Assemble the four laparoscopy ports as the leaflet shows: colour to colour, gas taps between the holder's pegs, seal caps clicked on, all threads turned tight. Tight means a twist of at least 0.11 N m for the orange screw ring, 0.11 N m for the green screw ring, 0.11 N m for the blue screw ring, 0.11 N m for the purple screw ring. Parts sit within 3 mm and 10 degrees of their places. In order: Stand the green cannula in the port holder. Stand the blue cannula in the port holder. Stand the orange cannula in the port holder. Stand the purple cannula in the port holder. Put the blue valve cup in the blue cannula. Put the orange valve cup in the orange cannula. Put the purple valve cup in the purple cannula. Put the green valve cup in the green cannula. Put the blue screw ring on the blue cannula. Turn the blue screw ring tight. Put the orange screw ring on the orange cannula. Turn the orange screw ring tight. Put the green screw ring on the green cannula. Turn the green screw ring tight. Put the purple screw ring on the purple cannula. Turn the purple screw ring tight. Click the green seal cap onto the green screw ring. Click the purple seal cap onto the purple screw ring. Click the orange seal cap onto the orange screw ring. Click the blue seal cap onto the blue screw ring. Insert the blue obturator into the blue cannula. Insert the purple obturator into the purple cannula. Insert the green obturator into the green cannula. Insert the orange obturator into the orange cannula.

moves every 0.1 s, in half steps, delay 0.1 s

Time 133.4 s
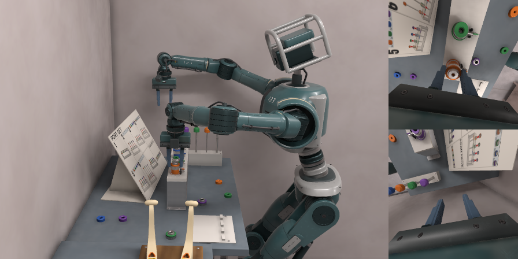C517 R465623739500600500400500500045e538581752 L484655625500600500599500484034e523590562

L500502500499622502500
L500502500500624500500
L500502500500624500500e501502498
L500502500500622500500
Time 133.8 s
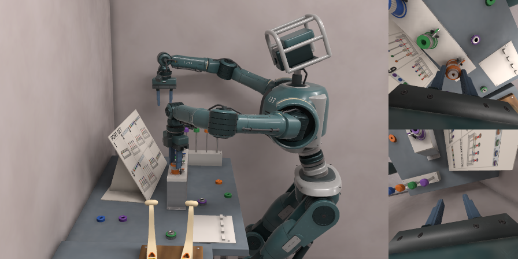C517 R465623739500600500400500500045e538581752 L484656625500600500549500413034e523592561

L500502500499622502500
L500502500499622502500
L501502498500622500500e501502498
L501502498500614500510
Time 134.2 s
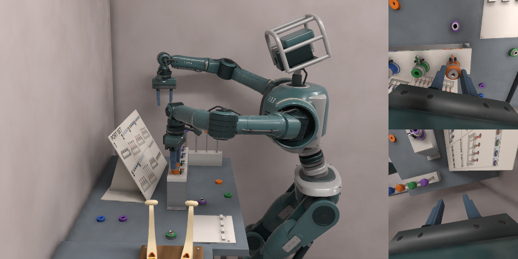C517 R465623739500600500400500500045e538581752 L484656625500600500462500407034e523593561

L500500500500572500509
L500500500500528500500
hold
L500500500500492500500
